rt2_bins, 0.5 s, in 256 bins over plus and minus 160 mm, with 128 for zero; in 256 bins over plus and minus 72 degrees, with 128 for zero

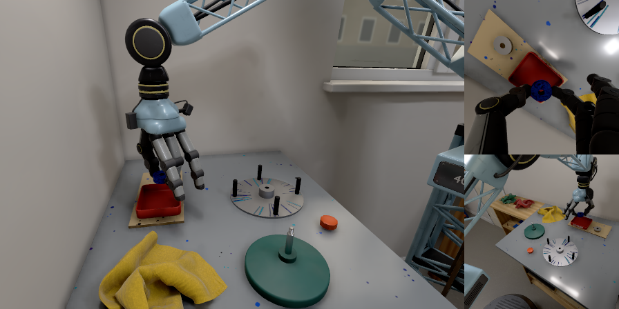R 716 -436 98, 0 1 -100, -34 94 1, 33, tips 0 -30 175, 30 94 176, 0 26 178, -30 101 174. Camera 836 87 361, -47 -79 -38, -87 50 3

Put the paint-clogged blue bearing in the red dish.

0 133 118 118 128 128 127 225 128 128 128 128 128 128 128 128 128 128 128 128
